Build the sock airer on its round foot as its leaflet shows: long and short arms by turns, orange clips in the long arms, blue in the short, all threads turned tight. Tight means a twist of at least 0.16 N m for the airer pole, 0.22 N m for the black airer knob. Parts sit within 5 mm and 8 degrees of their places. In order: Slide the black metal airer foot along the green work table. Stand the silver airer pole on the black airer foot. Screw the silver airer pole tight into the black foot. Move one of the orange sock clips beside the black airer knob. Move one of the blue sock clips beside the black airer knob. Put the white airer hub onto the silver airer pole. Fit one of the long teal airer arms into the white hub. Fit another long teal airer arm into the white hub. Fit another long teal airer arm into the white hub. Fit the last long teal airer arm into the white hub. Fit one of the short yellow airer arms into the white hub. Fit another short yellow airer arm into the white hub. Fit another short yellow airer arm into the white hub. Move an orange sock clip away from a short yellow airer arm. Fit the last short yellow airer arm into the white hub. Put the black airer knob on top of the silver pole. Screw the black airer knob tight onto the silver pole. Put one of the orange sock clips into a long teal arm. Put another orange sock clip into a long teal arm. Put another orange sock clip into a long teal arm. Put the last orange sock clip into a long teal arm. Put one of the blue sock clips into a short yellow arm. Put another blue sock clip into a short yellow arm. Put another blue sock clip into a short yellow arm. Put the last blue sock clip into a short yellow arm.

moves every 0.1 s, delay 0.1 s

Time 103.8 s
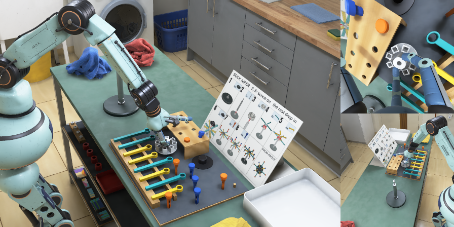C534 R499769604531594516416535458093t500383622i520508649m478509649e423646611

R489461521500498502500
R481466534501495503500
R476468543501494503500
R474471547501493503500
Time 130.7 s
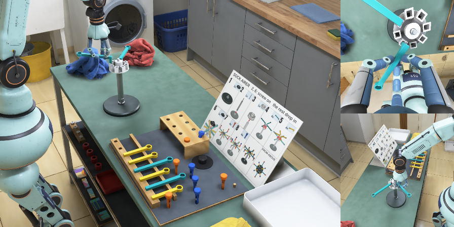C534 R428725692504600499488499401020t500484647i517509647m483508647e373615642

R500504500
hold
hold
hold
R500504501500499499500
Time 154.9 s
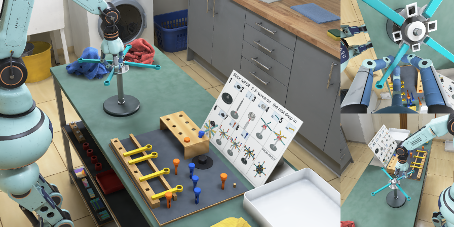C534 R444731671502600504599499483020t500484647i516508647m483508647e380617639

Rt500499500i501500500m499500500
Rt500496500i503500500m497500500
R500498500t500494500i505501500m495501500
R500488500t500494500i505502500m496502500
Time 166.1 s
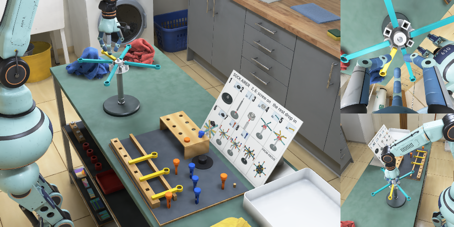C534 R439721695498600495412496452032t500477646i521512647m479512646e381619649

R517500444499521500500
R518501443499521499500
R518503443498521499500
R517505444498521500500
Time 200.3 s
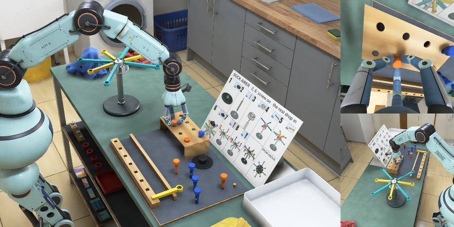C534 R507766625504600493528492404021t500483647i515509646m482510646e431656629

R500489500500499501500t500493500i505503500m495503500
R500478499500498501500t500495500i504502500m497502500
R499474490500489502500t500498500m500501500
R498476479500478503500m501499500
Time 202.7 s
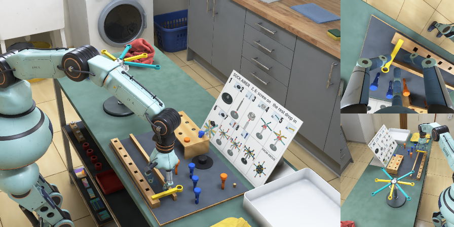C534 R496771538494600497456500590032t500476647i521512646m479512646e430677582

hold
R500500500
hold
hold
R502506499t500501500
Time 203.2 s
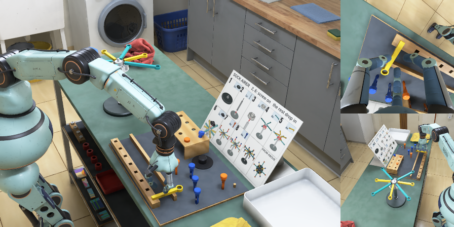C534 R496772538494600497455500589032t500476647i521512646m479512646e431679582

R503512498t500504498i495497498m505498498
R502514498t500501500i500501500m500501500
R501512499i500500501m500500501
R500509500i501501501
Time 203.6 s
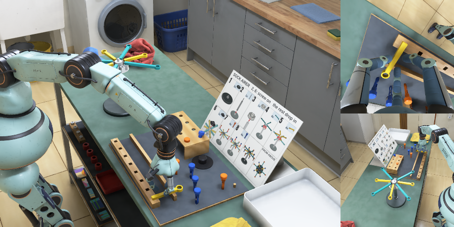C534 R497776537494600497455500589027t500479646i519511645m481511645e431682581

R500505500
hold
R500501500
hold
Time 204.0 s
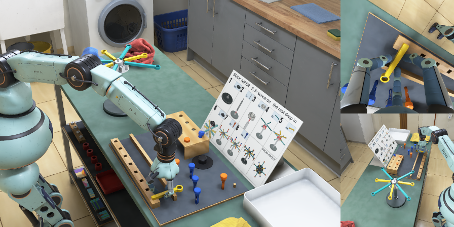C534 R497779537494600497455500589030t500477647i520512647m480512647e432684581

hold
Rt500506500i497498500m504498499
Rt500509498
Rt500509498i497498500m503498500
Rt500510497
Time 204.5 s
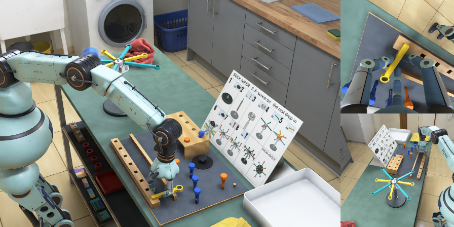C534 R497779537494600497455500589023t500483646i518511647m482510647e432684581

Rt500509497i498498500m502498500
Ri497497499m503497499
Ri496494498m504495498
Ri495493498m504493498
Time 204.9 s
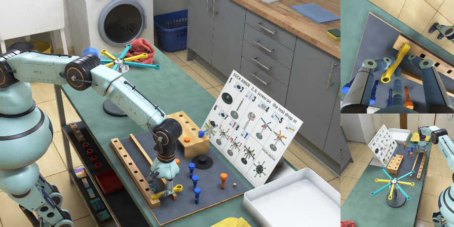C534 R497779537494600497455500589021t500487646i517512647m483512647e432684581

Ri496492498m505492497
Ri496491497m504491496
hold
hold
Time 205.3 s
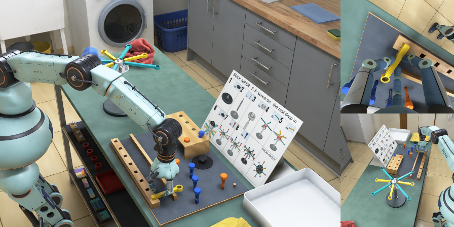C534 R497779537494600497455500589020t500485646i517509647m483509647e432684581

R500489500
R499477502500501499500
R498470508500503499500
R495468517501505500500
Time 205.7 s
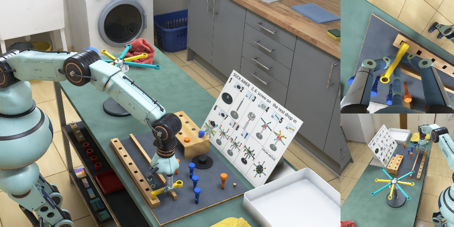C534 R497772538495600497456500590020t500484647i517509647m483509646e431680582

R492468531501510500500
R488470544500516500500
R486472552500517500500
R484474556500516500500
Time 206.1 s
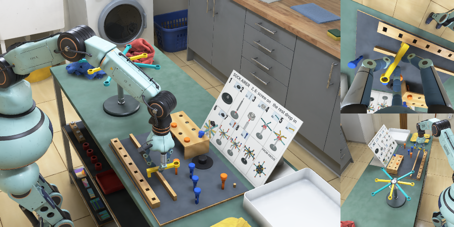C534 R493759553495600498473501596020t500484647i517509647m484509646e427662590

R484476557500516500500
R484476556500516500500
R485477556501516500500
R485477557501517500500
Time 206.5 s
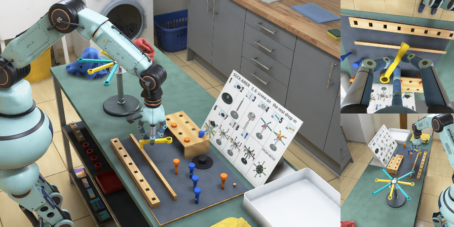C534 R486748578496600498497502600020t500484647i517509647m484509646e419643604

R485477556500516501500
R484477557500516501500
R484477557501517500500
R485477556501517500500
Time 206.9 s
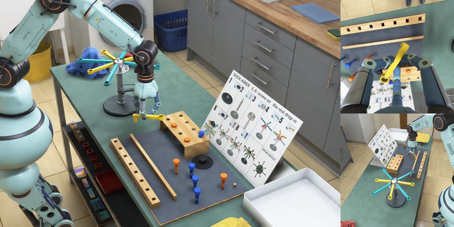C534 R479738602497600499521502598020t500484647i517509647m484509646e409631617

R485476556501517500500
R485477556501516500500
R485477557501516501500
R485477557501516501500
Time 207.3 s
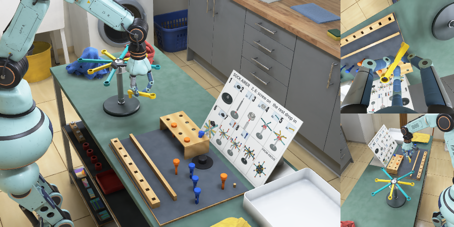C534 R472728627498600500545501589020t500484647i517509647m484509646e398624627

R485478557501516500500
R484480558501516500500
R484484559501517501500
R484488559501518501500
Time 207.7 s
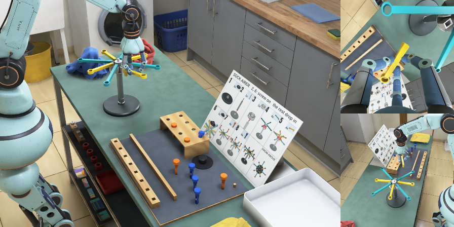C534 R465719651498600500566501575020t500484647i517509647m484509646e389620634

R485495556501517500500
R487502550501515500500
R492513533501509501500
R497520514501503500500
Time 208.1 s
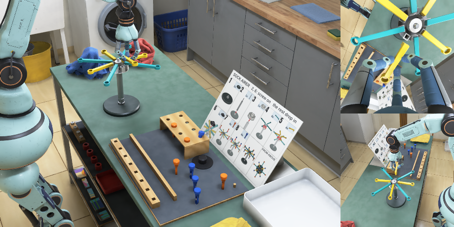C534 R458718674499600501581500558020t500484647i517509647m484509646e386619641

R500514504
R500504501501500500500
hold
hold
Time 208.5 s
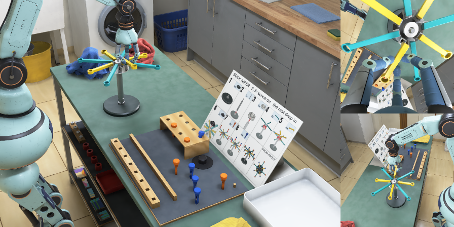C534 R458723676499600502582500557020t500484647i517509647m484509646e388620642

hold
R500502499501500501500
R500503499
R500503499500500502500
R499503500
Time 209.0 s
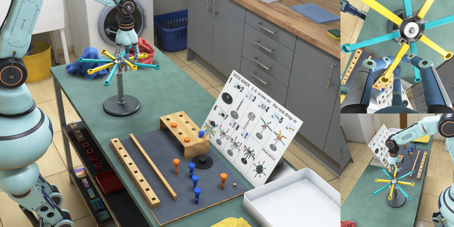C534 R458723675498600503582500557020t500484647i517509647m484509646e389621642

R499505500500500501500
R499506500
R500507500
R500506500
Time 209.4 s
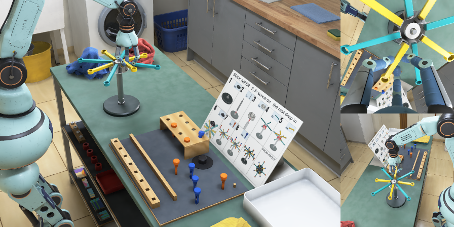C534 R457726675496600503582502557020t500484647i517509647m484509646e390621643

R500504500
hold
hold
hold
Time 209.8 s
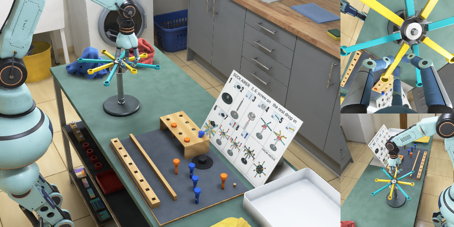C534 R457727675496600503582502557020t500484647i517508647m484509646e391622643

R501505500501501501500
R501509500501501502500
R500510500
R500508500
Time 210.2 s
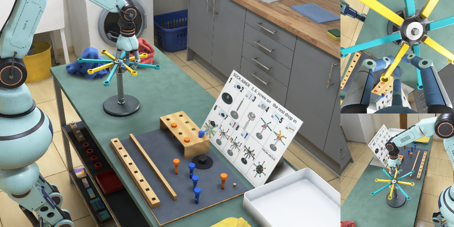C534 R458730675494600504583503556020t500484647i517508647m484509646e392622643

R499504500
hold
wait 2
Rt500504498i500501500m500501500
Rt500501500i499500500m501500500
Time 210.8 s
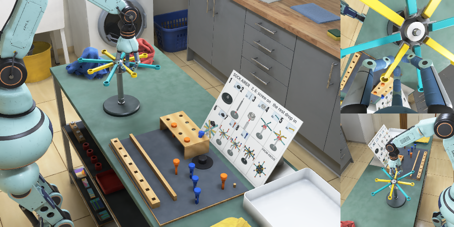C534 R457731675494600504583503556020t500484647i517508647m483509646e393623644

Rt500498500i502501500m498501500
R500499500t500495500i504501500m496501500
R500489501t500487500i510504500m490504500
R500478501t500485500i512506500m489506500
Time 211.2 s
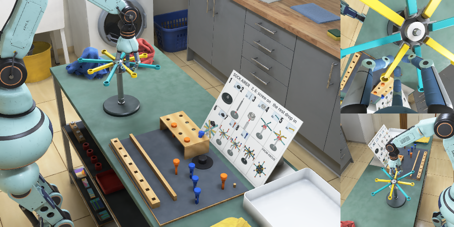C534 R457731675494600504583503556024t500482647i518510647m482510646e393623644

R500473500t500490500i507505500m494504500
R500475499
R500484500
hold
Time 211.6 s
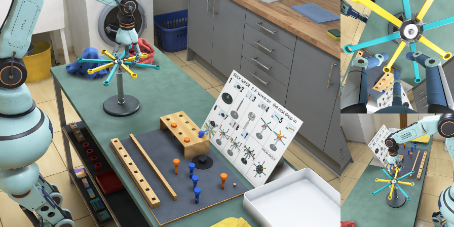C534 R457721675494600504583503556047t500468647i527516647m473515646e389621642

hold
hold
hold
B500496500
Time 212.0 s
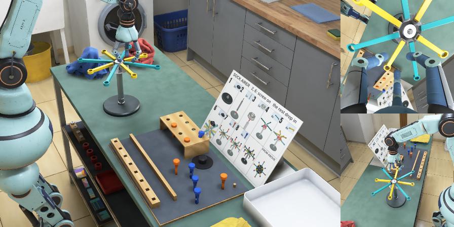C534 R457719676494600504583503556047t500469647i527516647m473515646e388620642

B500490500
B500484500
B500478500
B500473500
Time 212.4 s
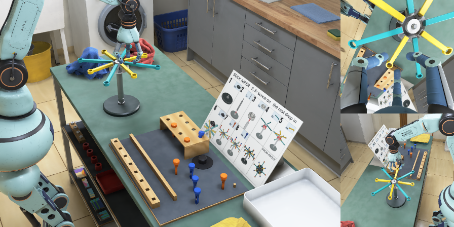C534 R460720671494600503583503556047t500469647i527516647m473515646e390620639

B500469500
B500467500
B500466500
B500466500
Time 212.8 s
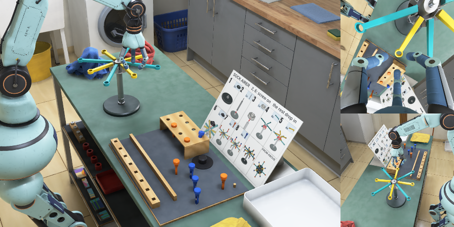C534 R466720659494600504583503556047t500469647i527516647m473515646e396620627

B500468500
B500472500
B500476500
B500480500
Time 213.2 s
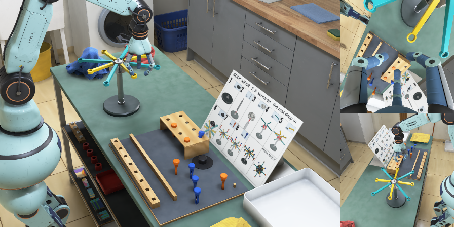C534 R472720647494600504583503556047t500469647i527516647m473515646e403620614

B500486500
R500500500 B500493500
hold
hold
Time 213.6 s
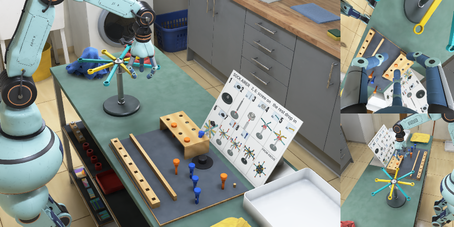C534 R475720642494600504583503556047t500469647i527516647m473515646e406620609

hold
hold
hold
hold
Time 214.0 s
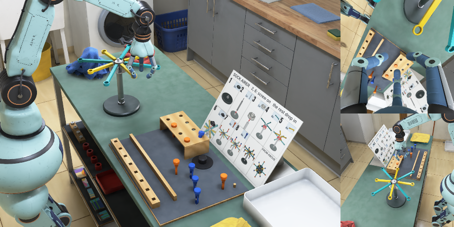C534 R475720642494600504583503556047t500469647i527516647m473515646e406620609

hold
R507505493500495499500
R517511484500488499500
R527518475500481499500
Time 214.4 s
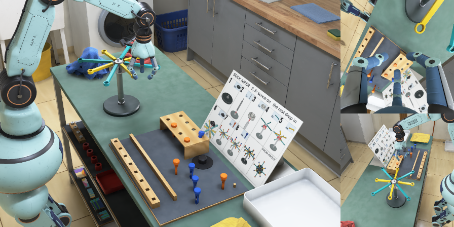C534 R477721640495600503579502561047t500469647i527516647m473515646e406621609

R534523469501476498500
R537526465501474498500
R539527463501473498500
R539527463500472497500
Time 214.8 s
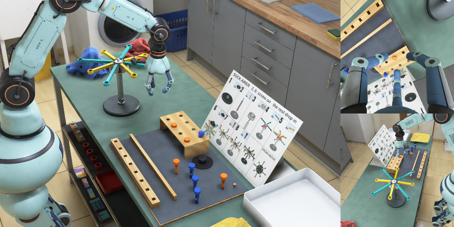C534 R491731627495600503553500585047t500469647i527516647m473515646e418627607

R539527463500472497500
R539527463500472497500
R539527463500473497500
R539526463500473498500
